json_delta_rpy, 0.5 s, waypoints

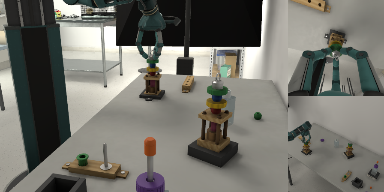R 401 345 163, 1 0 -100, 53 -84 1, 29, tips 0 -23 152, 19 11 152, -20 11 153. Base. Camera 1336 -190 372, -83 44 -33, 47 88 -1

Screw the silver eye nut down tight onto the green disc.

{"arm": {"position": {"x": 0.4, "y": 0.5, "z": 0.5}, "rotation": {"roll": 0.1, "pitch": 0.2, "yaw": 23.7}, "grip": 0.20, "thumb": {"thumb_x": 0.0, "thumb_y": 0.1, "thumb_z": -0.6}, "index": {"index_x": 0.8, "index_y": 0.9, "index_z": 0.0}, "middle": {"middle_x": 0.0, "middle_y": -0.2, "middle_z": 0.0}}, "base": {"forward": 0.2, "left": 0.0, "turn_left": 0.0}}
